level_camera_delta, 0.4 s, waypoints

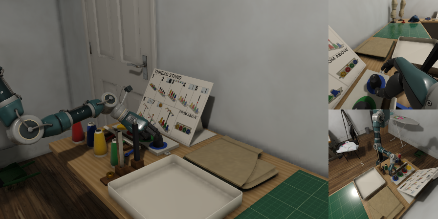R -65 518 1098, 47 78 42, 68 -1 -73, 55, tips 15 12 124, 24 82 125, 6 82 125, -10 39 64, -22 39 57. Base. Camera 1384, -1 35 94, 100 2 0

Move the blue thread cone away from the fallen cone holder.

R381437485509503490501t500500500i500500500m500500500r500501502l500500502
